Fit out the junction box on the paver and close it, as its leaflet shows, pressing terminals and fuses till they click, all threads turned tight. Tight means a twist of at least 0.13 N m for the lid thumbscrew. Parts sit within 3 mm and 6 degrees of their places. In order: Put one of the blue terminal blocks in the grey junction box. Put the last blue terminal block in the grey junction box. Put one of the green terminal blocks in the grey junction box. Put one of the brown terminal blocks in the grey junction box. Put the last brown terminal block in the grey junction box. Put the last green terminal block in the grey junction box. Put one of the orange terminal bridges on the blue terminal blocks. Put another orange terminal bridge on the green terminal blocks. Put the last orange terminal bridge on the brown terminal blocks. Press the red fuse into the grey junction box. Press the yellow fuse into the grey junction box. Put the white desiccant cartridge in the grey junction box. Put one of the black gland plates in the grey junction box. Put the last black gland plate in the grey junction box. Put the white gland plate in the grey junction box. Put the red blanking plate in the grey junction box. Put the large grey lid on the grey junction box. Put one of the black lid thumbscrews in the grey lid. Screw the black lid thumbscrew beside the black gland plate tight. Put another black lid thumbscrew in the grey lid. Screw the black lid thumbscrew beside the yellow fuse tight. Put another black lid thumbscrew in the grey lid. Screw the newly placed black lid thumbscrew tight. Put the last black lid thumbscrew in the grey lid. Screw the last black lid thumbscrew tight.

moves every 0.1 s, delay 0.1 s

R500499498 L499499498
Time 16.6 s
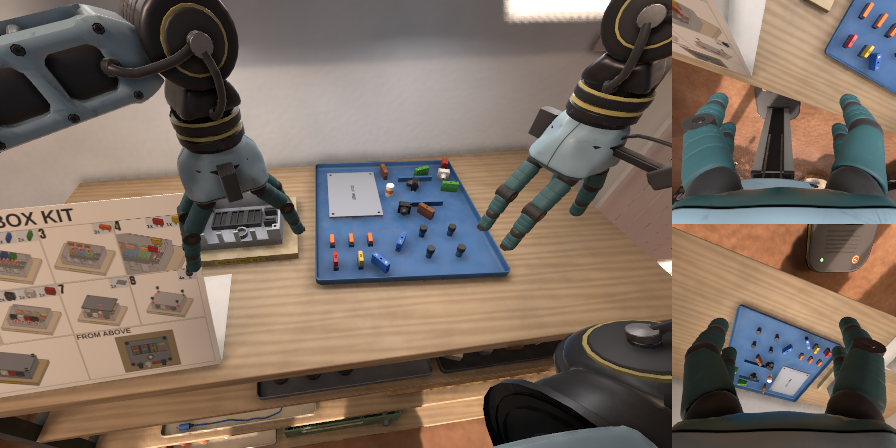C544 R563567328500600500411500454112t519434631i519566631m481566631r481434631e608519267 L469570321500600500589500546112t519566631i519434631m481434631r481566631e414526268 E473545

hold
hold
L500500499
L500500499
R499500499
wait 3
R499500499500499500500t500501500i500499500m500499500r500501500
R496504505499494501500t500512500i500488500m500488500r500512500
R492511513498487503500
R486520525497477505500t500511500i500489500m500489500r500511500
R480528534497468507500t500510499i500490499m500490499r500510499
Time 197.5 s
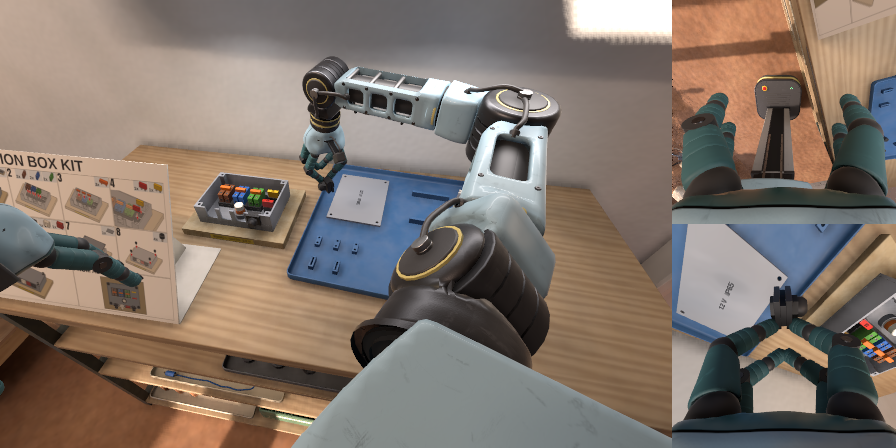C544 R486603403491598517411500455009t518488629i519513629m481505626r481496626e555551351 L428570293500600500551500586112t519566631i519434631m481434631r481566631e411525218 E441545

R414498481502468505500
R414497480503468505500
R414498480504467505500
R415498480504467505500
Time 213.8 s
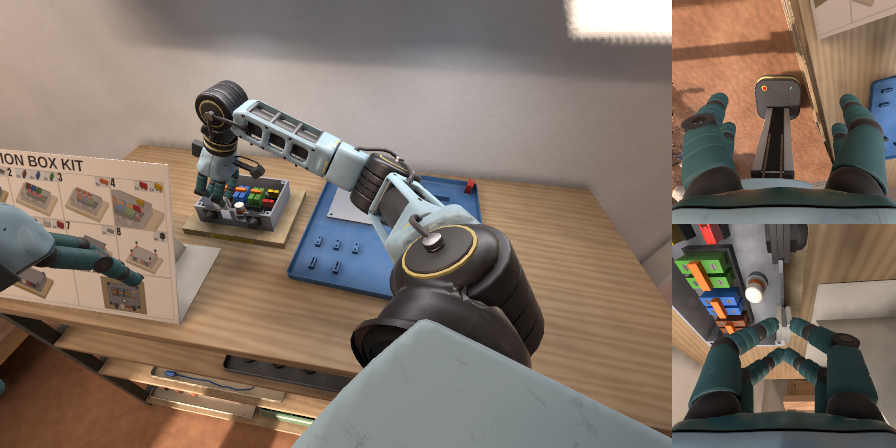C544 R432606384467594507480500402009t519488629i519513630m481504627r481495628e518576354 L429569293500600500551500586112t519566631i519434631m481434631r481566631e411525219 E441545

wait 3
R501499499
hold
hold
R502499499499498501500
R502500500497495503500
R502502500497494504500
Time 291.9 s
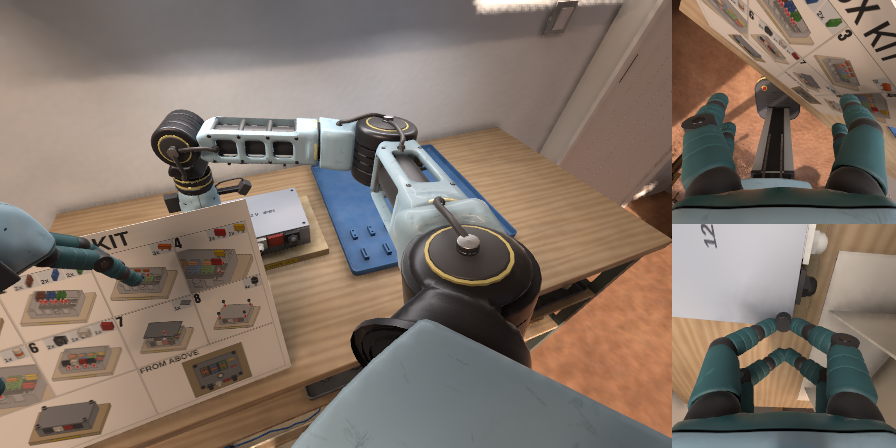C544 R436612356492600496540500408010t519486629i519513630m481505627r481496627e517561357 L429569293500600500551500586112t519566631i519434631m481434631r481566631e411525219 E441545

R501499503500526500500
R501499503500527500500
R502499503501527500500t500529483i500458466
R502499503501527500500
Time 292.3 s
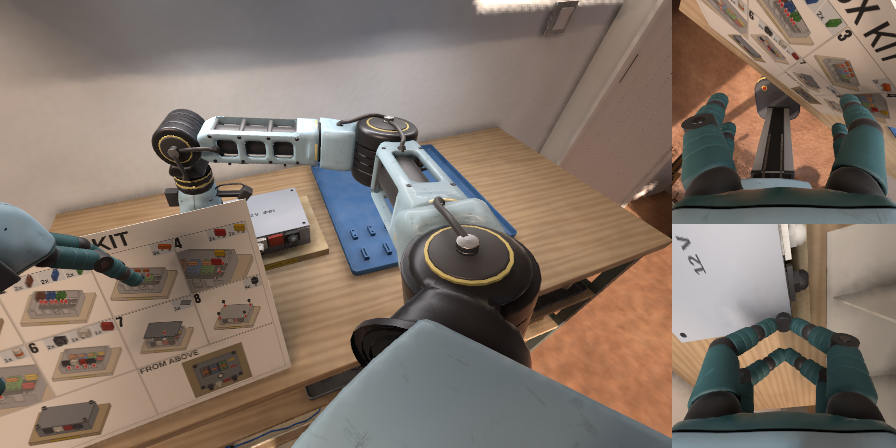C544 R435612358491600499509499400010t518486629i519513630m481505627r481496627e517562357 L429570293500600500551500586112t519566631i519434631m481434631r481566631e411525219 E441545

R502499503501527500500
R502499503500527500500
R502499503500527500500
R503499503500527499500
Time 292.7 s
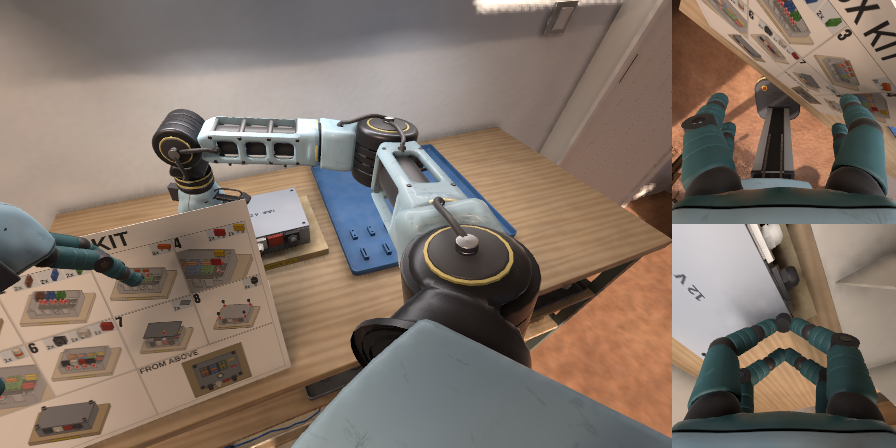C544 R435612359491600501485500401010t518486629i519513630m481505627r481496627e517562357 L429569293500600500551500586112t519566631i519434631m481434631r481566631e411525219 E441545

R503499503500527499500
R503499502500522499500
R502499501500515500500
hold
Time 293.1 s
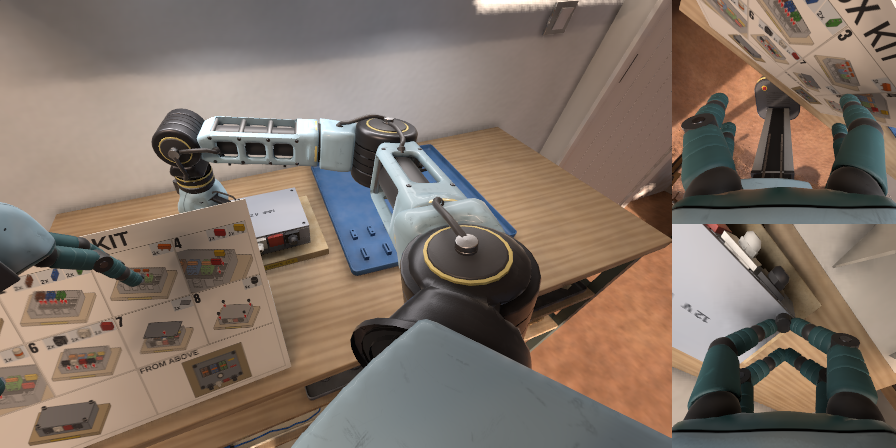C544 R436612360493600503458500409010t518486629i519513630m481505627r481496627e517562357 L429569293500600500551500586112t519566631i519434631m481434631r481566631e411525219 E441545

hold
hold
hold
R503499499501508500500
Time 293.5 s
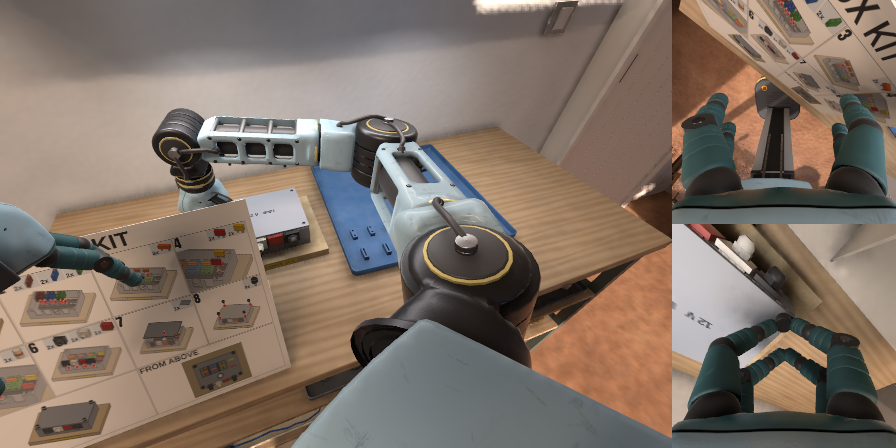C544 R436612361492600503452499412010t517486629i519513630m481505627r481496627e517562357 L429569293500600500551500586112t519566631i519434631m481434631r481566631e411525219 E441545

R503499500501514500500i499457465
R503499500500514500500i499457465
Ri499458465
Ri499458465
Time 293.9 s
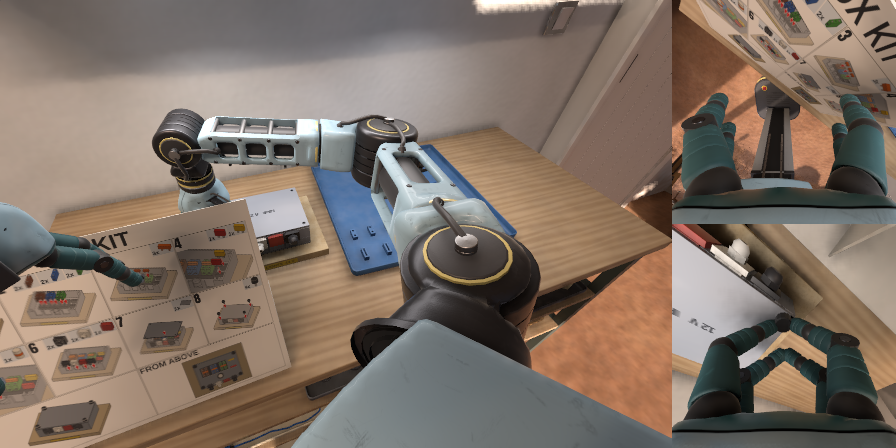C544 R436612361493600505443500418010t517487629i519513630m481505627r481496627e517562357 L429570293500600500551500586112t519566631i519434631m481434631r481566631e411525219 E441545

Ri498458465
Rt502528484i498458465
Ri498458465
R501499498i498458465
Ri498458465
Ri498458465
Ri498458465
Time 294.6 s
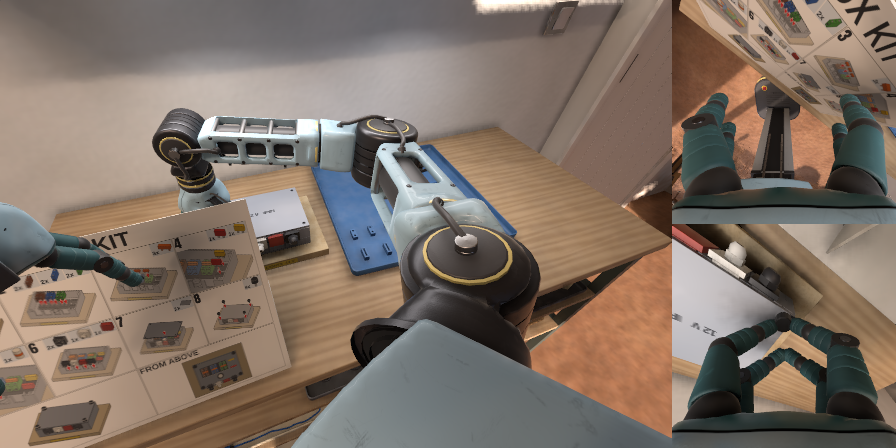C544 R436612361493600505441499419010t517487629i519513630m481505627r481496627e517562357 L429569292500600500551500586112t519566631i519434631m481434631r481566631e411525218 E441545

Rt501525487i498462472m500471478r500529477
Rt501511495i499482491m500486492r500514492
Rt500499500i500501500m500501500r500499500
Rt500497500i500503500m500504500r500496500
Rt500496500i500504500m500506500r500494500
hold
Rm500503500r500497500
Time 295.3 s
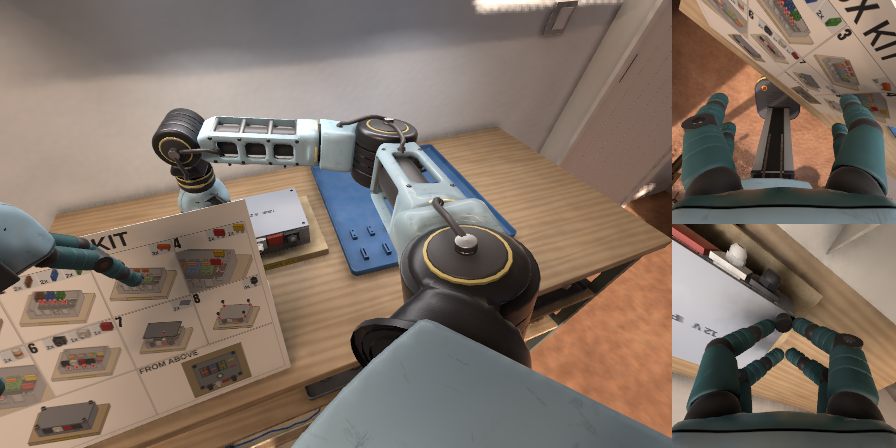C544 R436612361493600505441499419018t517483629i519517630m481510627r481492627e516562357 L429569293500600500551500586112t519566631i519434631m481434631r481566631e411525219 E441545

R500499499i500502500m500505501r500494501
Rt501497501i500504501m500508503r500490503
R502491499t501496502i500504501m500509503r500490503
R506482500501498500500i500504501m500508503r500492503
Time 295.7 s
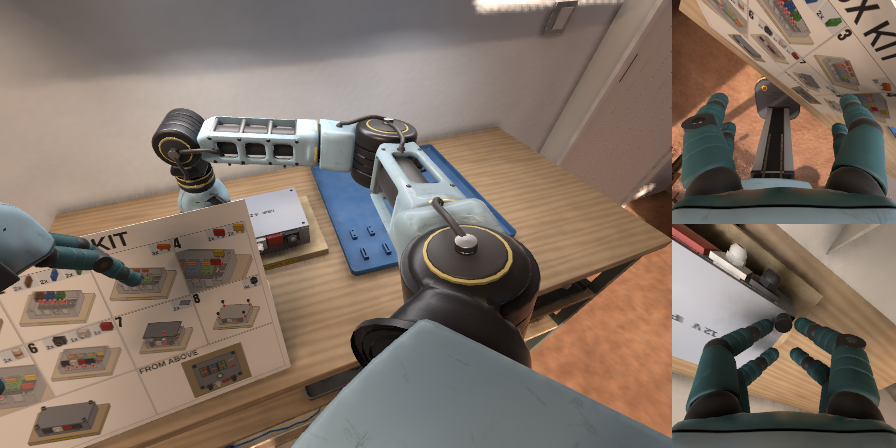C544 R436612361493600504441499419022t518481630i519519630m481516629r481485629e516562357 L429569293500600500551500586112t519566631i519434631m481434631r481566631e411525219 E441545

R520477503501489499500
R536477508501476498500r500497501
R552484512501465497500
R564491515501458496500
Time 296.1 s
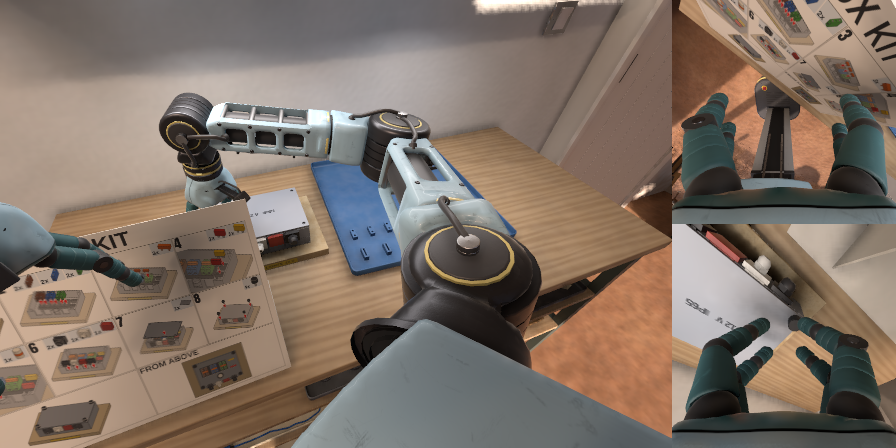C544 R444605363493600504457501410028t518478631i519522631m481522631r481478631e524559358 L429570293500600500551500586112t519566631i519434631m481434631r481566631e411525219 E441545

R570496516500454496500
R573498516500453496500
R575499516500452496500
R576500515500452496500
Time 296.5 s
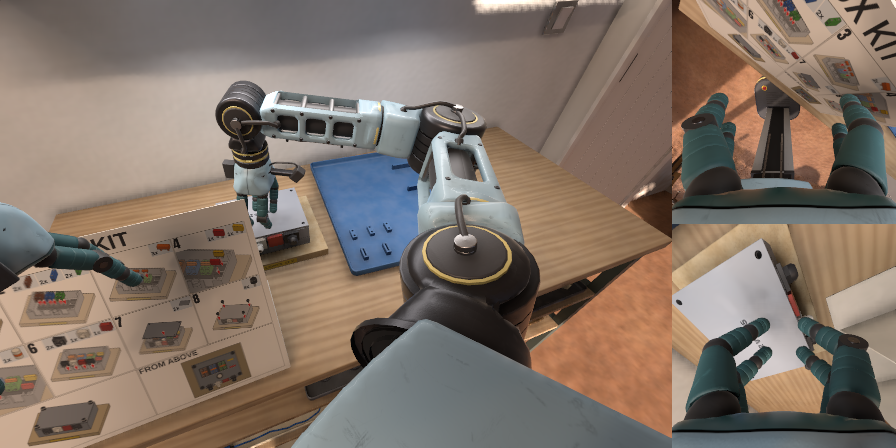C544 R463604368495600503498502400028t518478631i519522631m481522631r481478631e539557356 L429569292500600500551500586112t519566631i519434631m481434631r481566631e411525219 E441545

R577500516500452496500
R578500516499452496500
R579499517499452497500
R580499517499452497500e548485465
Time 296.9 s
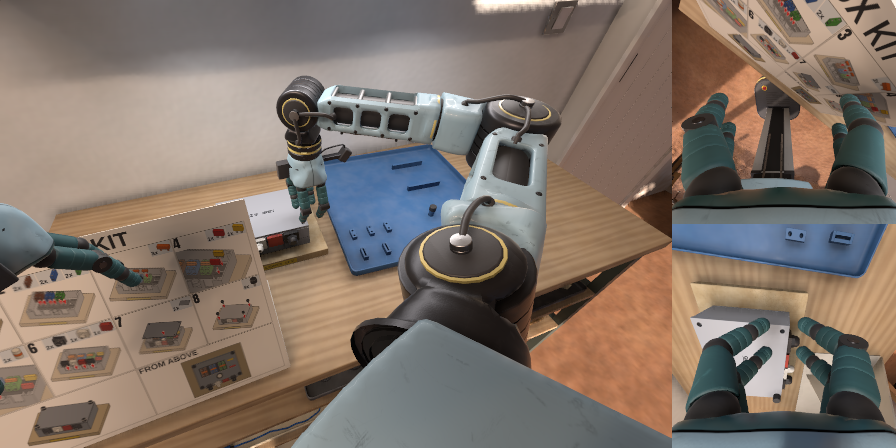C544 R486605374497600500547502412028t518478631i519522631m481522631r481478631e558552349 L428569293500600500551500586112t519566631i519434631m481434631r481566631e411525219 E441545

R580499517499452498500e543488464
R580498518499452498500
R581499519498452498500
R582499520498452498500
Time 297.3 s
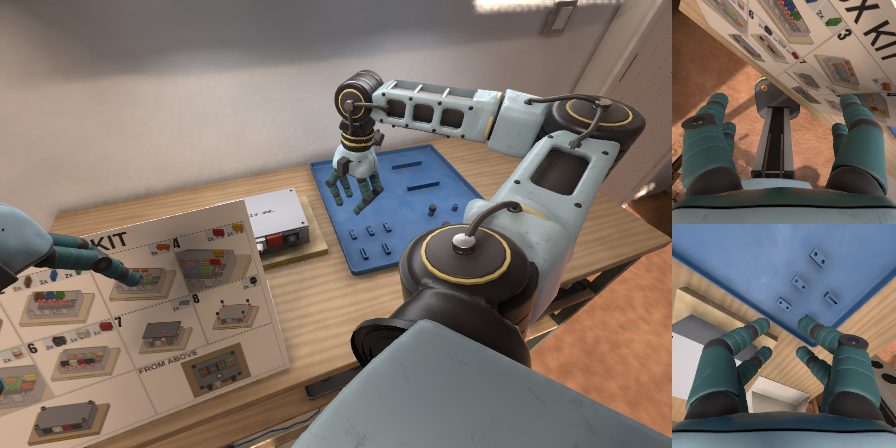C544 R510605380499600498584500446028t518478631i519522631m481522631r481478631e572547338 L428570293500600500551500586112t519566631i519434631m481434631r481566631e410525219 E441545

R583499521498452499500
R583499521498452499500e518497475
R582502522497452499500e513500481
R581507523497452499500e508502488
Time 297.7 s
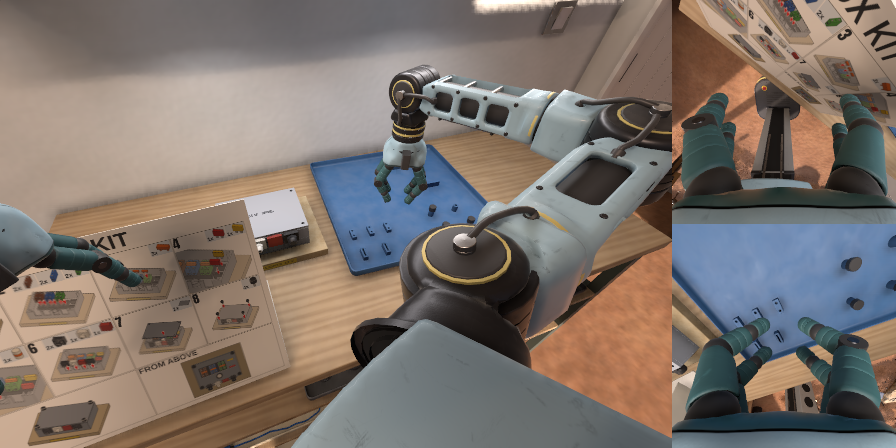C544 R535605387501600496600498493028t518478631i519522631m481522631r481478631e580545329 L428570293500600500551500586112t519566631i519434631m481434631r481566631e410525219 E441545

R575518522497453500500e504503494
R566530520497455500500e500506501
R549535515498462500500
R531534509499471500500
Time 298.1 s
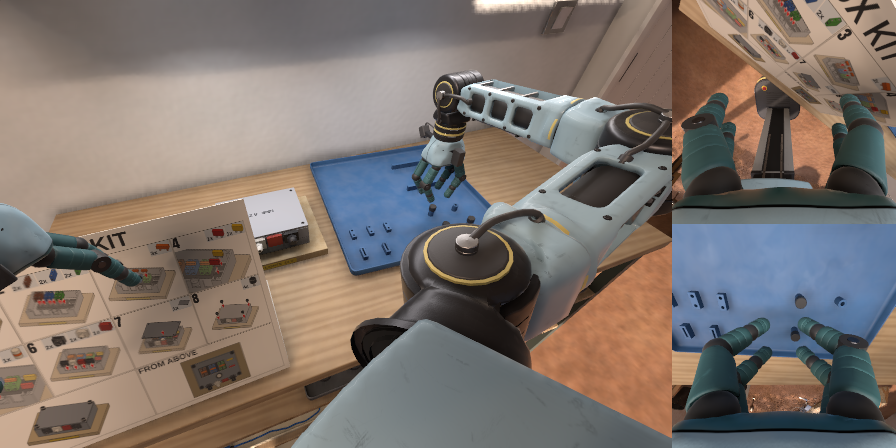C544 R557610394503600493591500541028t518478631i519522631m481522631r481478631e582545326 L428569293500600500551500586112t519566631i519434631m481434631r481566631e410525219 E441545

R516525504500482499500
R506516501
R502508500
hold
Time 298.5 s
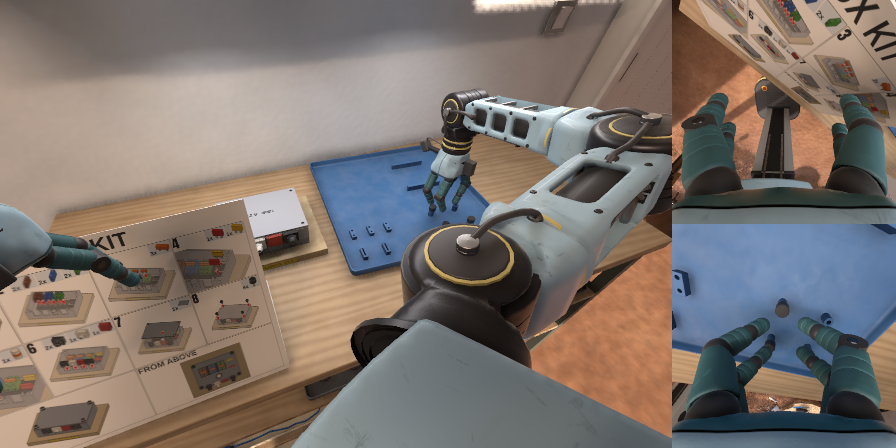C544 R563618396505600493581500558028t518478631i519522631m481522631r481478631e581547327 L428569292500600500551500586112t519566631i519434631m481434631r481566631e410525218 E441545

R500501499500499500500
hold
hold
hold
R499507499
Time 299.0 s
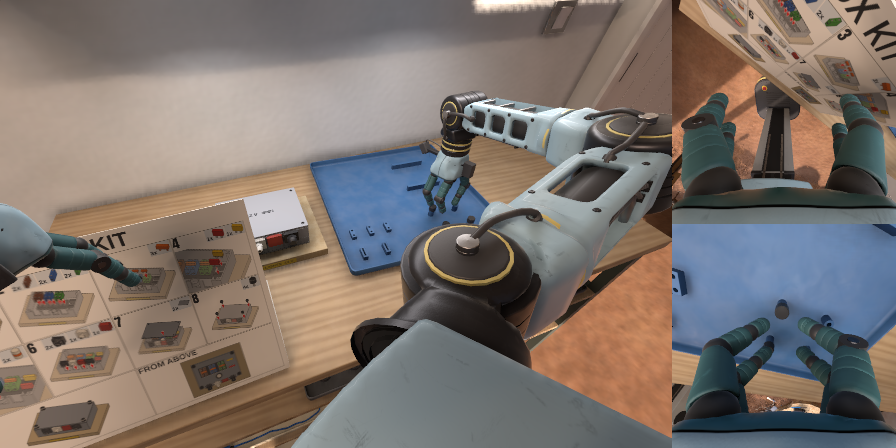C544 R563619396505600493581500559028t518478631i519522631m481522631r481478631e581547328 L428569293500600500551500586112t519566631i519434631m481434631r481566631e410525218 E441545

R497514499501500501500
R497519499
R498518498
R499513498
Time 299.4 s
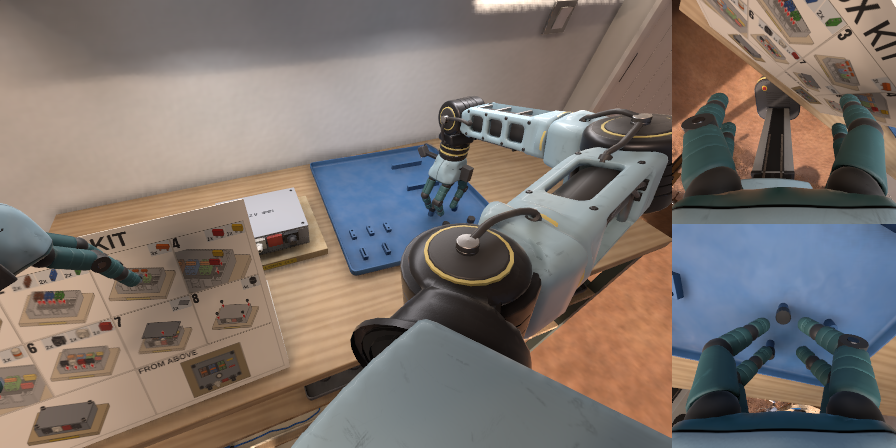C544 R562623396505600493581500559028t518478631i519522631m481522631r481478631e580548329 L428569293500600500551500586112t519566631i519434631m481434631r481566631e410525219 E441545

hold
hold
Rt500506500i500494500m500494500r500506500
Ri500489500m500489500r500510500
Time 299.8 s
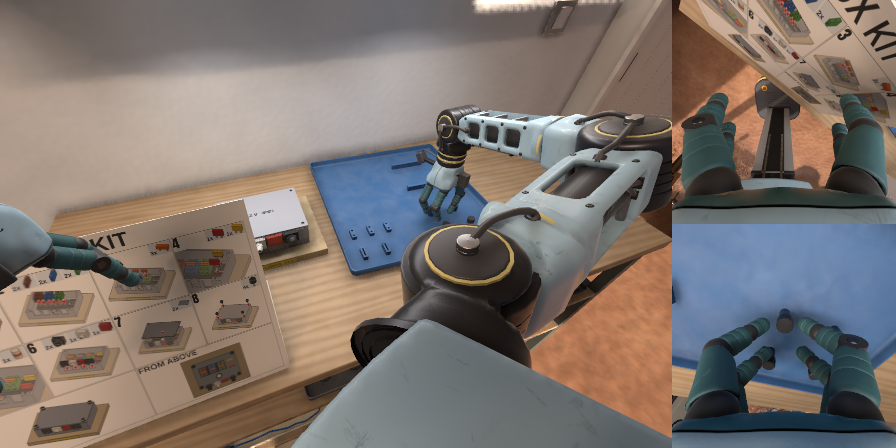C544 R562626396504600493581500559028t518478631i519522631m481522631r481478631e580548329 L428569293500600500551500586112t519566631i519434631m481434631r481566631e410525218 E441545

Rt500506500i500493500m500490500r500507500
Rt500506500i500495500m500495500r500505500
Rt500506498i500491497m500492497r500508497
Rt500518492i500473486m500476487r500525487
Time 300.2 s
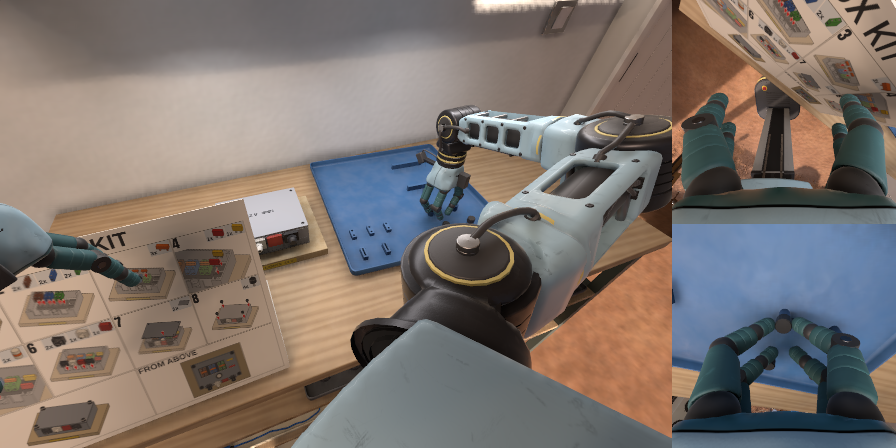C544 R562626396504600493581500559016t518484632i519516632m481513631r481486631e580548329 L428569293500600500551500586112t519566631i519434631m481434631r481566631e410525218 E441545

Rt500526484i500460472m500464474r500537474
Rt500523486i500463475m500472480r500528480
Rt500523488i500464477m500475483r500525483
Rr500525483
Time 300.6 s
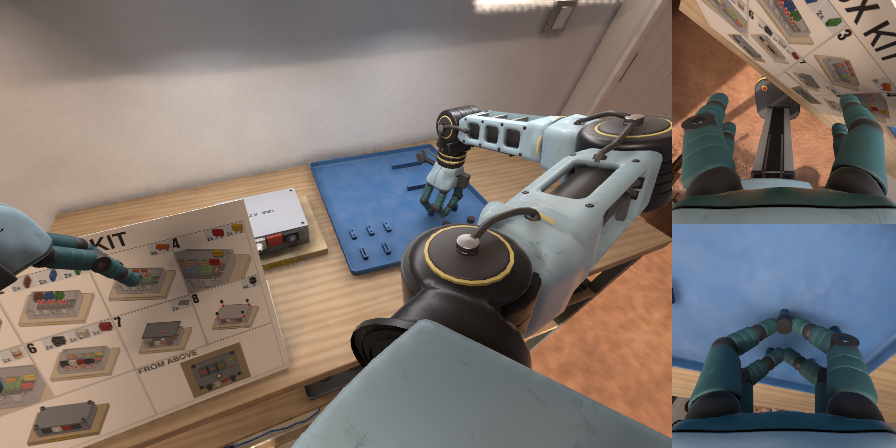C544 R562626396504600493581500559011t518487629i519514631m481505627r481495627e580548329 L428569293500600500551500586112t519566631i519434631m481434631r481566631e410525218 E441545

Rt501524487i500460473m500472480r500528480
hold
hold
R500491499t500524488i500461474
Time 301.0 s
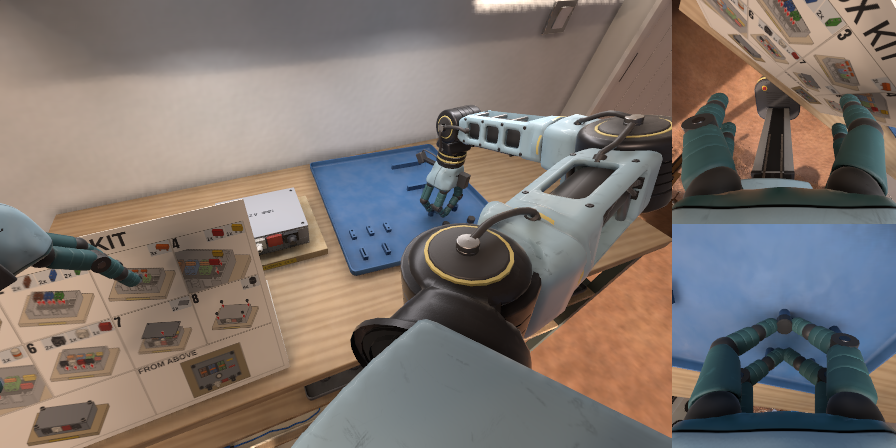C544 R562626396504600494581500559011t519487630i519514631m481504627r481495627e580548329 L428569292500600500551500586112t519566631i519434631m481434631r481566631e410525218 E441545

R500482499
R498468499500498500500e503498495
R493457499500495500500
R480448501500484501500i500462474m500473481r500527481
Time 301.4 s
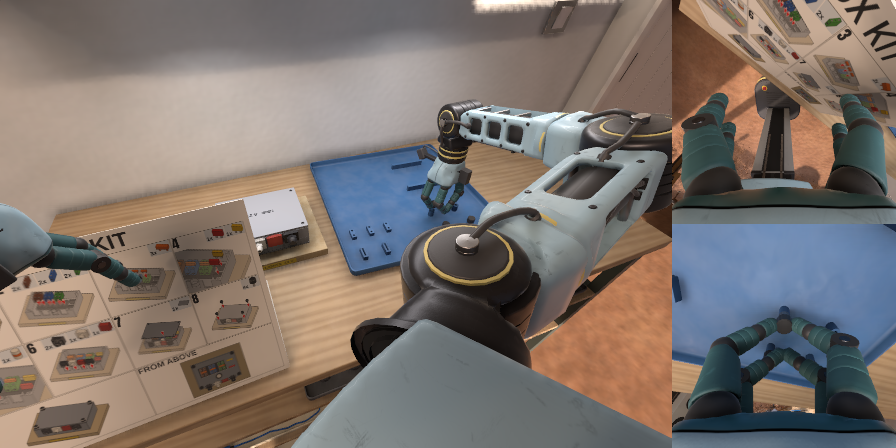C544 R562622396505600494580500560011t519487630i519514631m481504627r481495627e581547328 L428569292500600500551500586112t519566631i519434631m481434631r481566631e410525218 E441545

R466445502500472501500
R449452504501463501500
R436462505501458501500
R427475506501456501500e477506530
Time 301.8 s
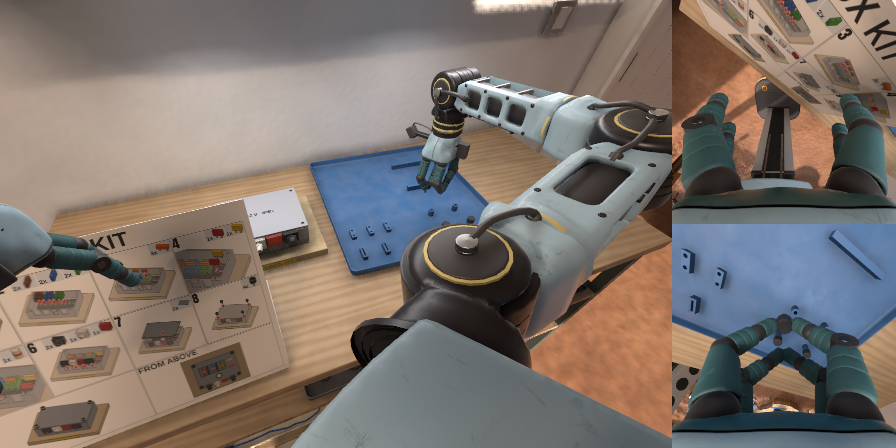C544 R551605397505600496561500579011t519487630i519514631m481505627r481495627e579546330 L428569293500600500551500586112t519566631i519434631m481434631r481566631e410525219 E441545

R421484507500455501500t500523488i500462475m500474482r500527482e472510533
R419491507500455501500
R417496507501456501500
R416498507501456500500
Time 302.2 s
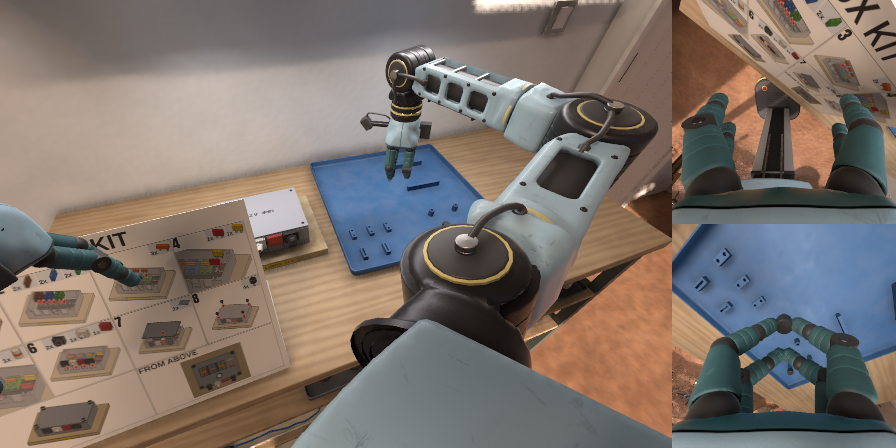C544 R531600399506600498523500597011t519487630i519514631m481505627r481495628e572547338 L428569293500600500551500586112t519566631i519434631m481434631r481566631e410525219 E441545

R415499507501456500500
R414499507501456500500t500522489i500463476m500474482r500526482
R413499506501456499500
R414501506501457499500e434513528
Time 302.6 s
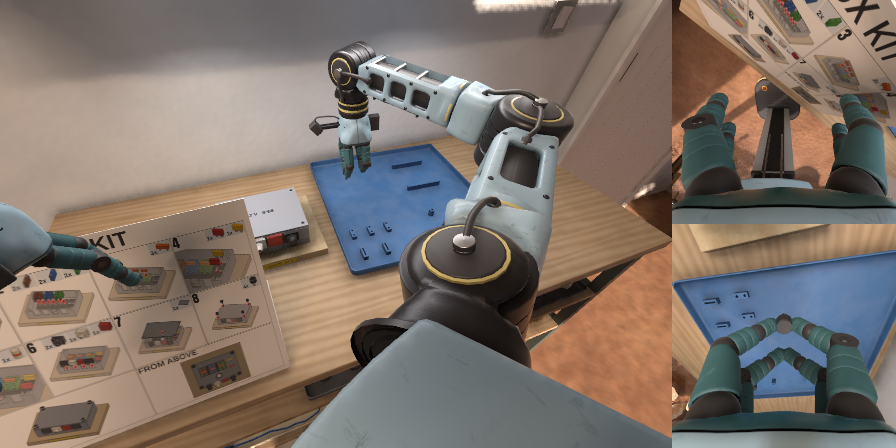C544 R502600402506600502471500596011t519487630i519514631m481505627r481495628e553553352 L428569292500600500551500586112t519566631i519434631m481434631r481566631e411525218 E441545

R420503505501459499500
R437508503501468499500m500475483r500525483
R457513502502477499500
R476513500
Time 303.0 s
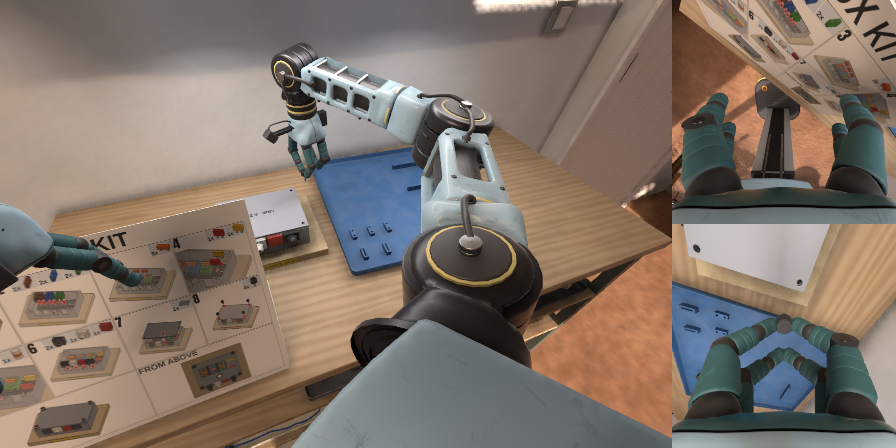C544 R480601404506600504438501578011t519487630i519514631m481505627r481495628e538556356 L428569292500600500551500586112t519566631i519434631m481434631r481566631e411525218 E441545

R490510500
hold
hold
hold
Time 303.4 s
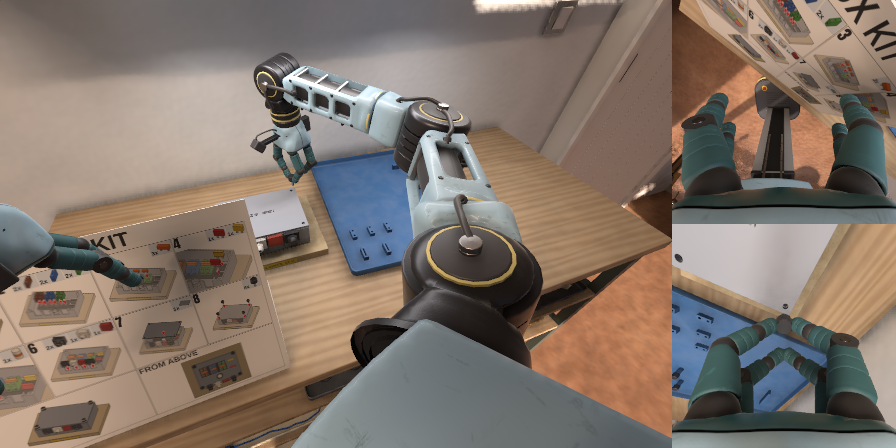C544 R474605404507600506430501571011t519487630i519514631m481505627r481495628e533557357 L429569292500600500551500586112t519566631i519434631m481434631r481566631e411525218 E441545

hold
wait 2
R500499498
R499501497
R498503497
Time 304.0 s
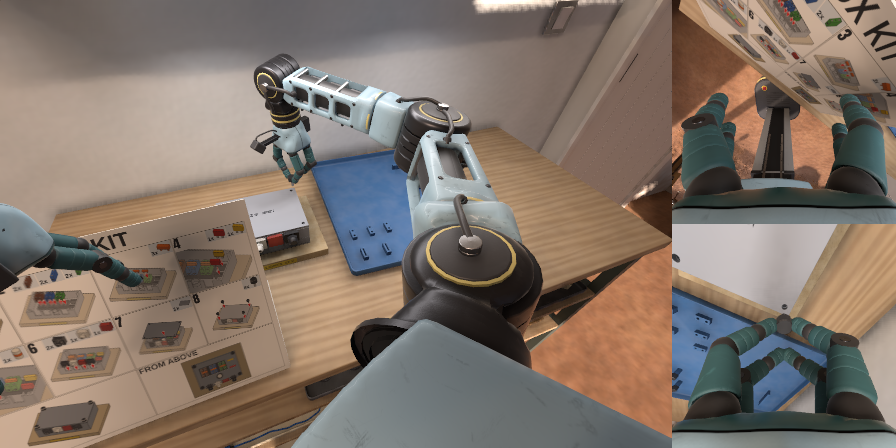C544 R474605405506600506430500571011t519487630i519514631m481505627r481495628e534557357 L429569292500600500551500586112t519566631i519434631m481434631r481566631e411525218 E441545

R497505496
R497505496
R498506497
R499506498
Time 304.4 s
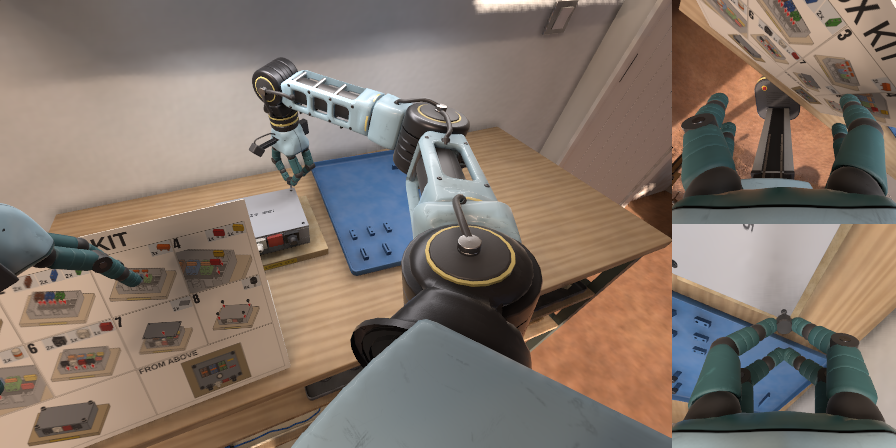C544 R473607404506600506430500571011t519487630i519514631m481505627r481495628e533557357 L429569292500600500551500586112t519566631i519434631m481434631r481566631e411525218 E441545

R500507498t500521490i501463475
R501507498
R501507498
R501507499
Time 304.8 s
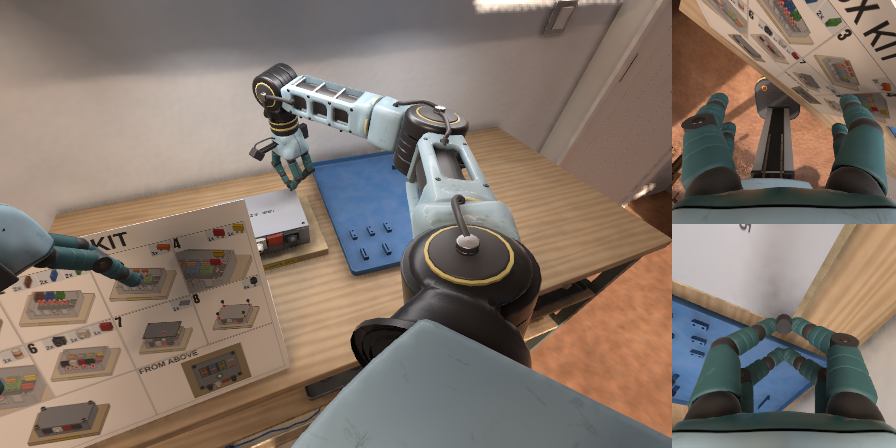C544 R473609404506600506430500571011t519487630i519514631m481505627r481495628e533558357 L429569292500600500551500586112t519566631i519434631m481434631r481566631e411525218 E441545

R500507499
R500507499
hold
hold
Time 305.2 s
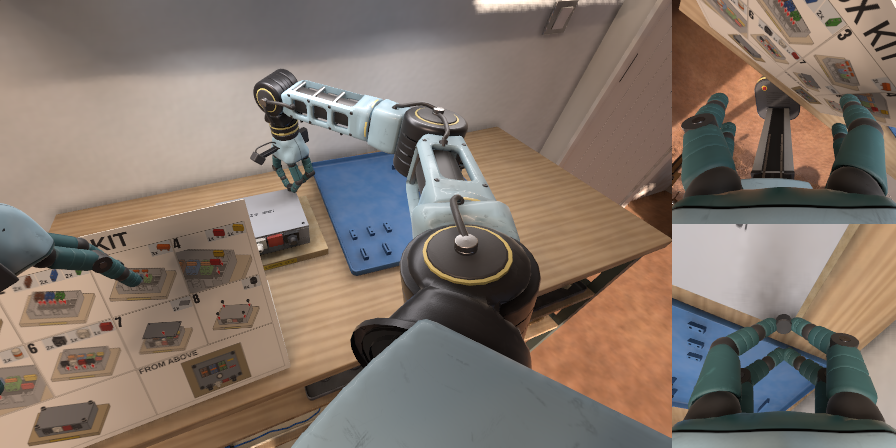C544 R473611404506600506430500571011t519486630i519513631m481505627r481495628e533558357 L429569292500600500551500586112t519566631i519434631m481434631r481566631e411525219 E441545

Ri501464476
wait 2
R502501497500516500500
R504501494500534500500
R505501491500555500500
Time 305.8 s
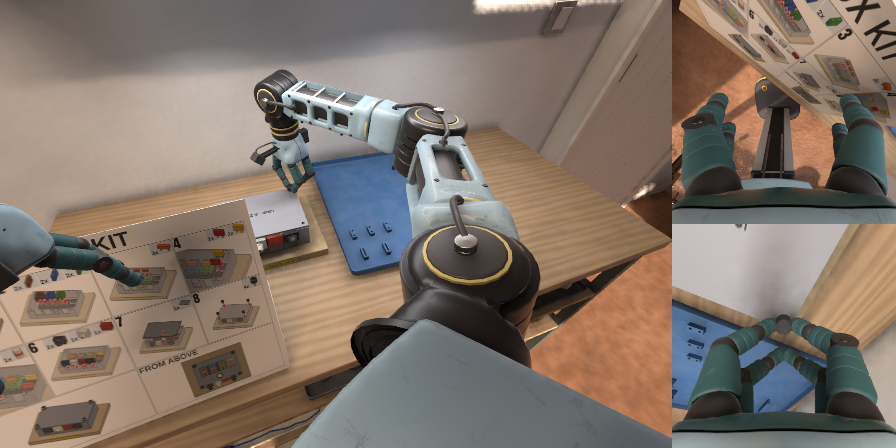C544 R473611404506600505435500576011t518486630i519513631m481505627r481495628e533559357 L428569293500600500551500586112t519566631i519434631m481434631r481566631e411525219 E441545

R504501489500568500500
R503501488500576500500
R501501487500580500500
R498501487499582500500
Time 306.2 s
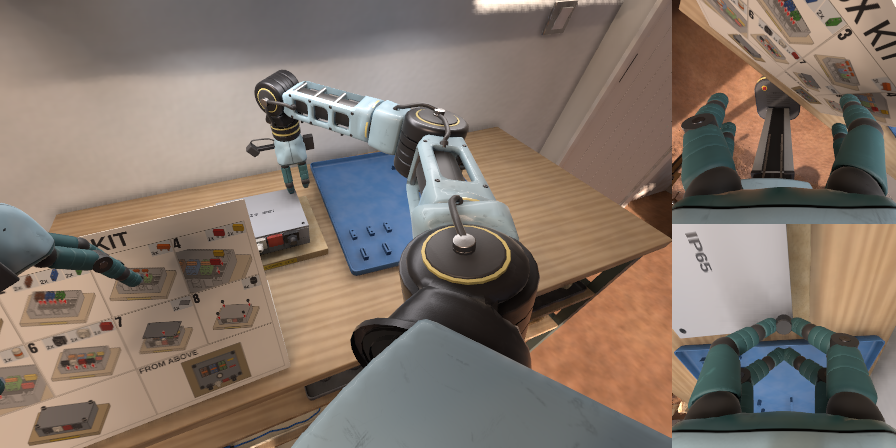C544 R474611401508600500498500600011t518486630i519513631m481505627r481495628e533559357 L428569293500600500551500586112t519566631i519434631m481434631r481566631e411525219 E441545

R496501488499582499500
R493501489499582499500
R492501491499582499500
R490501493500582500500
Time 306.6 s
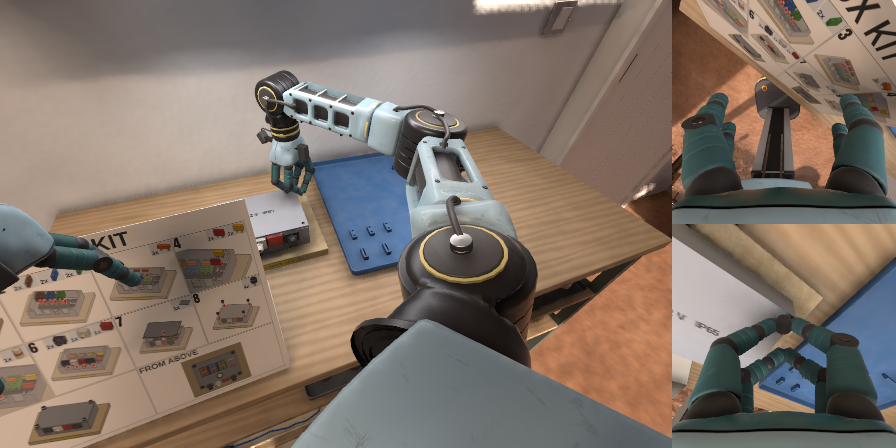C544 R473612398506600495567500575011t518486630i519513631m481505627r481495628e533560357 L428569293500600500551500586112t519566631i519434631m481434631r481566631e411525219 E441545

R489501495500582500500
R489501498500582500500
R489501500499582500500e499499500
R490501503499582500500e499498500
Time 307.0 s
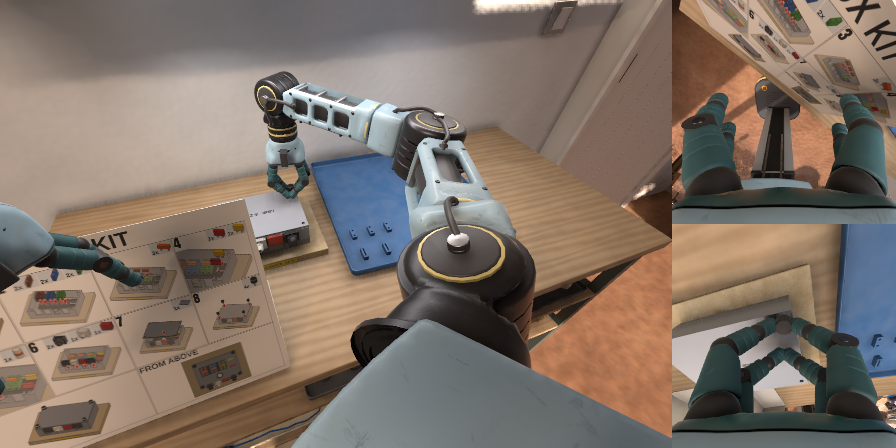C544 R469612397499600492599500487011t518486630i519513631m481505627r481495628e533560357 L429569293500600500551500586112t519566631i519434631m481434631r481566631e411525219 E441545

R491501505499583500500
R493501507500583500500
R494501508500583500500
R497501509500582501500
